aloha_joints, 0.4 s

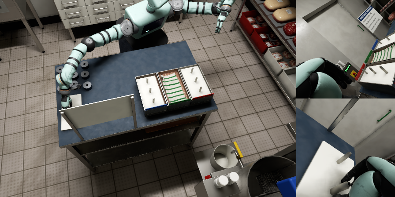R joints 70 108 -72 40 136 -61 12, 446 -812 894, 0 0 -100, 72 -70 0, 13, tips 13 21 104, 13 58 106, 5 37 62. L joints 89 70 -14 95 126 -91 25, 585 193 1117, 27 -34 -90, -55 71 -44, 24, tips 12 -21 105, 18 -57 105, 4 -57 105. Torso joints 94. Base. Camera 1218 -752 2075, -42 28 -87, 55 83 0
[1.558, 1.216, -0.240, 1.666, 2.199, -1.587, 0.431, 0.29, 0.012, -0.021, 0.105, 0.018, -0.057, 0.105, 0.004, -0.057, 0.105, 1.230, 1.881, -1.252, 0.705, 2.380, -1.057, 0.208, 0.17, 0.013, 0.021, 0.104, 0.013, 0.058, 0.106, 0.005, 0.037, 0.062, 0.094, 0.000, 0.000, 0.000]

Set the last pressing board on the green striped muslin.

[1.558, 1.215, -0.240, 1.665, 2.199, -1.587, 0.430, 0.29, 0.013, -0.022, 0.105, 0.018, -0.057, 0.105, 0.004, -0.057, 0.105, 1.223, 1.879, -1.255, 0.706, 2.386, -1.048, 0.204, 0.16, 0.013, 0.021, 0.104, 0.013, 0.057, 0.106, 0.005, 0.036, 0.062, 0.094, 0.000, 0.000, 0.000]
